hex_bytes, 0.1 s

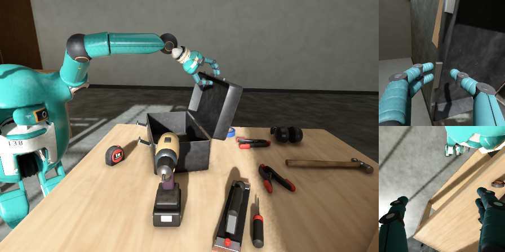R -682 14 586, 0 100 0, 72 0 70, 126, tips 0 -75 146, 12 74 147, -12 74 147. L 101 118 973, 77 54 35, -49 84 -22, 30, tips 0 24 145, 12 -23 147, -12 -23 147. Camera 1332, 1 33 95, 100 -2 0

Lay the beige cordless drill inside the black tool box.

8008008008008008000008008008008008008008008008007EE80877D800800800AE080086B7FC8007A080080078B7FF
